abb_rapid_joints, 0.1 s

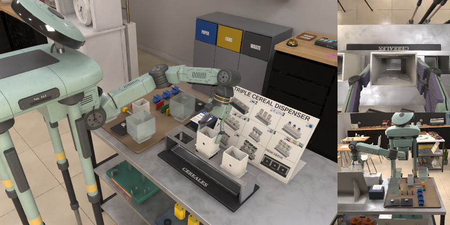R joints 10 105 77 77 57 105 86, 506 -438 200, -35 1 -94, 3 100 0, 75. Torso joints 610. Base. Camera -250 -961 892, 59 59 -54, 71 -71 0
MoveAbsJ [10.1,105.0,77.5,77.3,56.7,104.6,85.7], vmax, fine, tool0;
g_MoveTo 75.1;
Set_torso [610.4];
Set_base [0.0,0.0,0.0];

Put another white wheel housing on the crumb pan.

MoveAbsJ [9.4,104.4,78.8,78.7,56.8,102.9,86.0], vmax, fine, tool0;
g_MoveTo 65.6;
Set_base [-0.1,0.1,0.0];
